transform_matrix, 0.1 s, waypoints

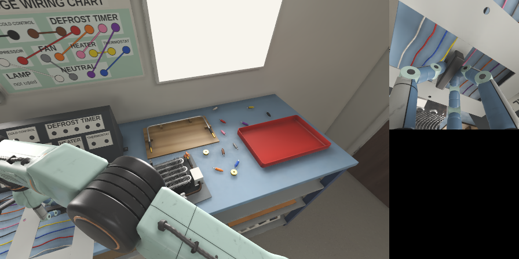R 405 528 82, 1 0 -100, 100 1 1, 7, tips 0 -22 146, 4 4 145, -5 4 145. Base. Camera 55 185 633, 69 -22 -69, -30 -95 0
matrix: -0.010 1.000 0.012 0.405 1.000 0.010 0.005 0.528 0.005 0.012 -1.000 0.082; gripper: 0.007; thumb: 0.000 -0.022 0.146; index: 0.004 0.004 0.145; middle: -0.005 0.004 0.145
base: 0.000 0.000 0.000

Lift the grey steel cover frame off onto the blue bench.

matrix: -0.010 1.000 0.011 0.404 1.000 0.010 0.005 0.528 0.005 0.011 -1.000 0.052; gripper: 0.038; thumb: 0.000 0.012 0.124; index: -0.031 -0.018 0.105; middle: 0.029 -0.017 0.107
base: 0.000 0.001 0.000
